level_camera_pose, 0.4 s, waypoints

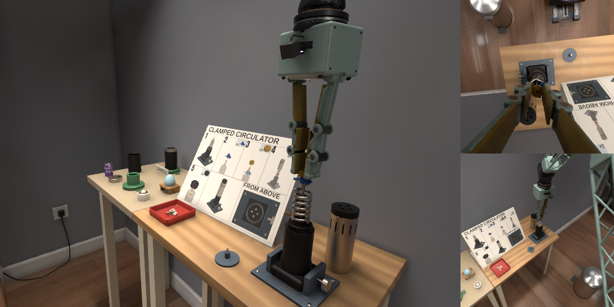R 152 134 490, 0 100 0, -49 0 87, 23. Camera 395, 1 23 97, 100 -3 0
R538534373500600500451500587023

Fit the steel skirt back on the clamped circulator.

R538532373500600500449500586040
